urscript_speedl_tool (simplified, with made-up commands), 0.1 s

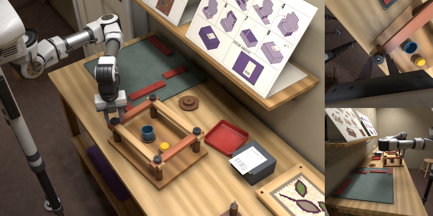R -228 1075 1030, 1 100 -1, 98 0 18, 37. Base. Camera 2018, -3 70 71, 100 4 0

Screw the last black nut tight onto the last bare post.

speedl(in_tool([0.002, -0.003, 0.002, 0.00, 0.01, -0.55]), a=5)
rq_move(154)
set_base([0.000, 0.000, 0.00])
